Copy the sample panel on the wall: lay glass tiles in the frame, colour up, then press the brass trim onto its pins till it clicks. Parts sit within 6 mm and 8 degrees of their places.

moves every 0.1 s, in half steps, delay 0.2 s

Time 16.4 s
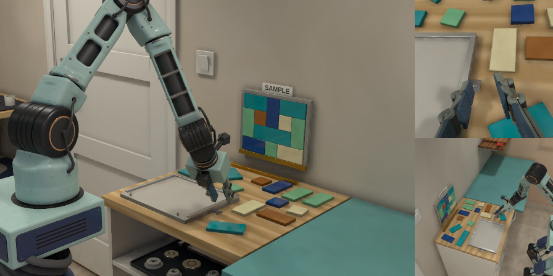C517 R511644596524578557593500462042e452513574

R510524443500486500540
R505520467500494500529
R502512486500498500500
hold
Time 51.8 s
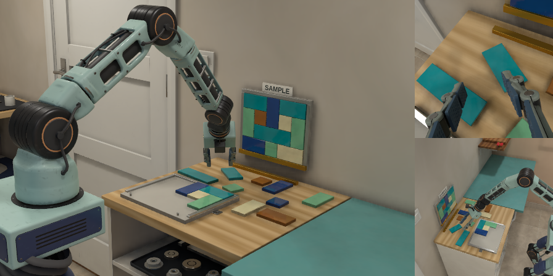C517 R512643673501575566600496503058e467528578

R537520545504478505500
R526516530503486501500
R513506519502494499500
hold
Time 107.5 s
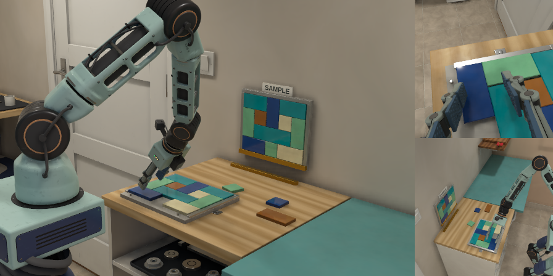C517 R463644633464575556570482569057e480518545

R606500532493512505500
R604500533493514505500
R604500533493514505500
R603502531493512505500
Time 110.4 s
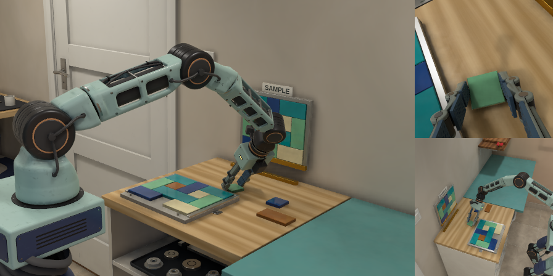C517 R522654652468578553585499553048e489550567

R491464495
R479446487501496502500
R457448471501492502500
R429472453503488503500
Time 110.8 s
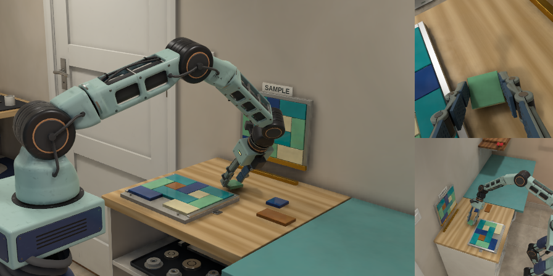C517 R521649651468578554585499553048e488546566

R410490444504486505500
R405496439504486505500e490448457
R406498441502486504500e490454457
R405498439502486504500e488460462
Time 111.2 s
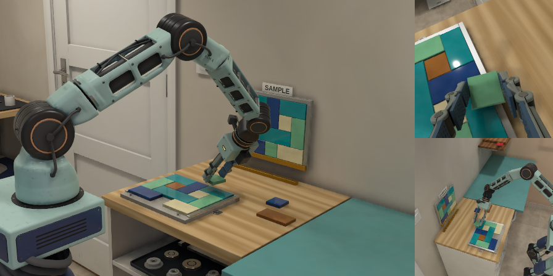C517 R505643640462576553580499559048e485532559

R405500439504484505500e487464466
R408502440504486505500e489472470
R414506444502488504500e492478473
R420512448502488504500
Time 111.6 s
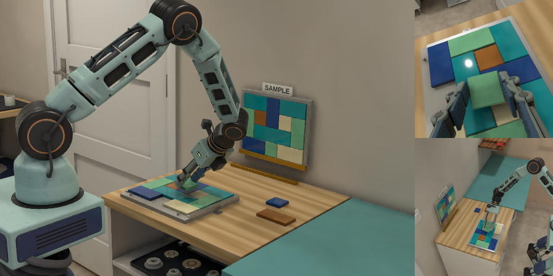C517 R485643627455574551574499567048e482523550

R430514456502490504500
R455512472501494502500
R476508484
R490504493
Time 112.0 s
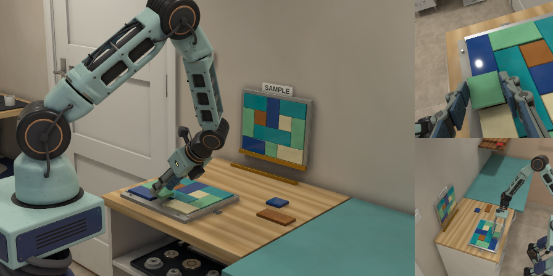C517 R469646617450572548569499572048e481519544

hold
hold
hold
R503508501
R503518501498498501500
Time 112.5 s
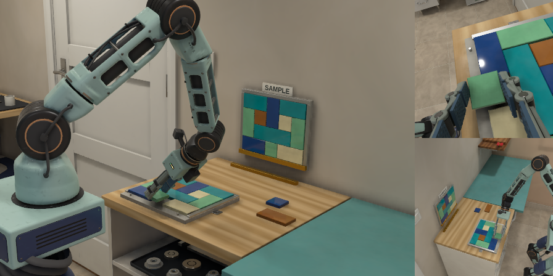C517 R467647615450572548569499573048e481519544

R503518501
R502512499497500497500
R502510499492502491500
R500510500488502488500
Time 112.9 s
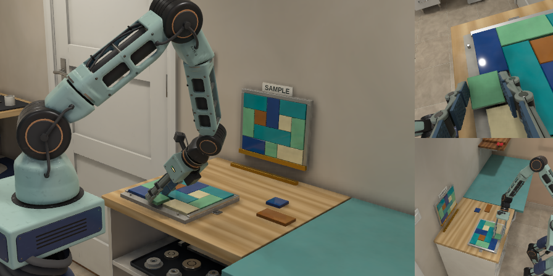C517 R467649615449572547568500574048e482521545

R498508501492500492500
hold
hold
R502502499500500500510
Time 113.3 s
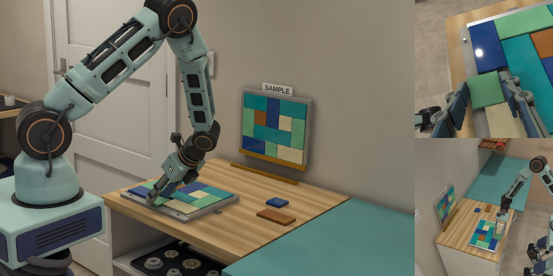C517 R467651615454578543569500573048e479519548

R500502500500500500506
hold
hold
R500498500505500496500
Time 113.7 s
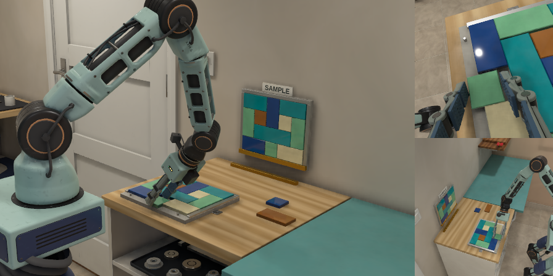C517 R468651615454578543568500573054e479519548

R497494499512500488500
R497492497519500483500
R497492497521500482500e520502432
R502494504516500486500e524512439
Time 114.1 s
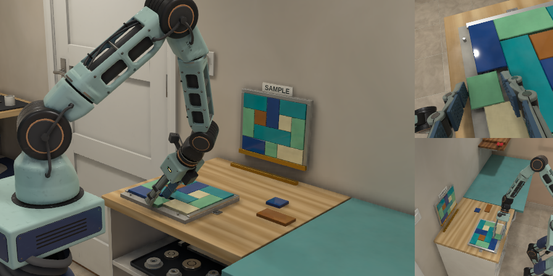C517 R467651615457578546568494573054e480518545

R512496512e515512474
R517500519e506508504
R516500517500500500500e501504513
R509500511e501502508
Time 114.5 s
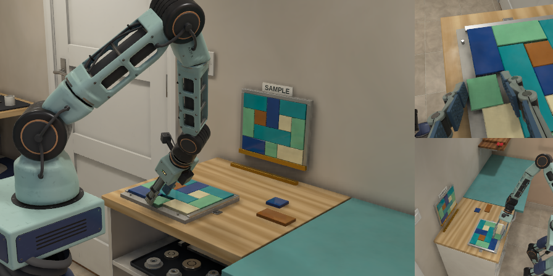C517 R468650616465576554567480571054e484519535

R504500505
R500500500
R498500496
R496490495
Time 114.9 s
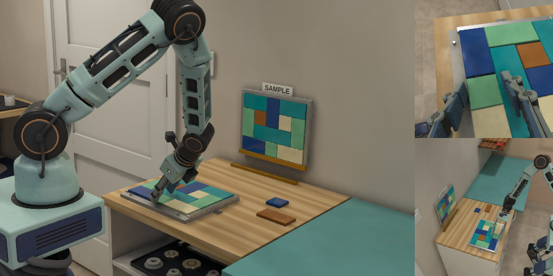C517 R470650619465576554567480572054e484520537

R497472497
R497468499
hold
hold
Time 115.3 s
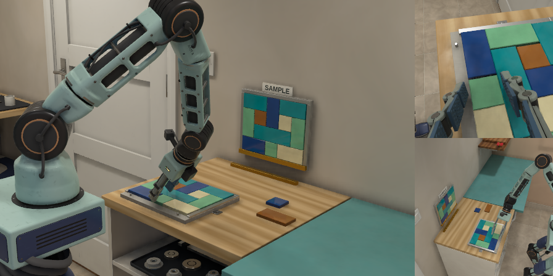C517 R470647618465576555567480571054e482517536

hold
R508496503501506502460
R519492509501512502460
R548494525502522504460
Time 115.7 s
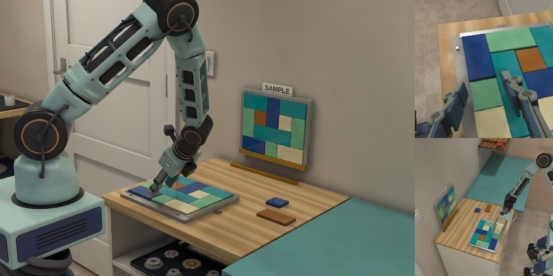C517 R469645618465576554567480571054e480516536

R576498539501530506460
R592500545501534506469
R595498548502536505500
R595500548502536505500
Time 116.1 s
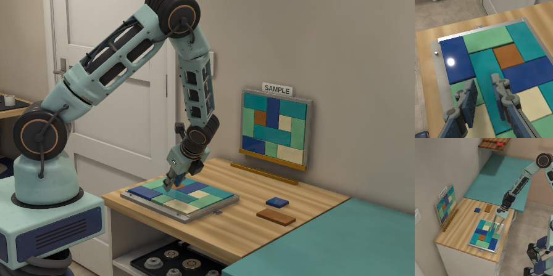C517 R479644623471575560578482560018e482517536

R597500547502536505500
R598500549502538505500
R595498548502538505500
R595500548502538505500
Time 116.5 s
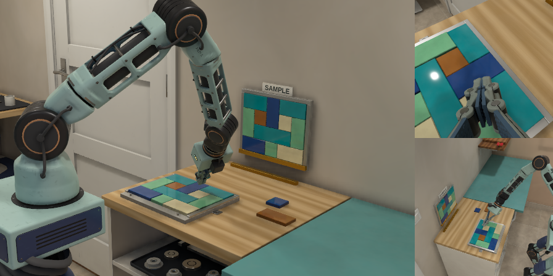C517 R500644633484573566591486538000e485522539

R595500548504536505500
R595500548502536505500
R597500547502538505500
R595498548502538505500
